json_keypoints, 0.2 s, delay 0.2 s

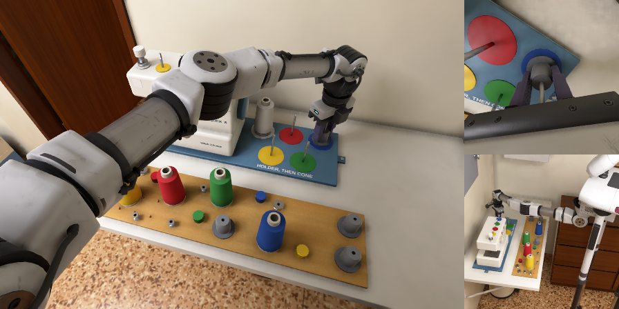R 919 -116 43, 0 0 -100, 88 -47 0, 33. Base. Camera 324 -201 588, 54 37 -76, 55 -83 -1
{"arm": {"points": [918.8, -115.4, 162.6, 895.6, -103.5, 42.6, 942.2, -128.5, 42.7]}, "base": [0.0, 0.0, 0.000]}

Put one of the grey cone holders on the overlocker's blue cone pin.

{"arm": {"points": [918.6, -115.4, 167.0, 890.8, -100.9, 46.9, 947.1, -131.1, 47.2]}, "base": [0.0, 0.1, 0.000]}
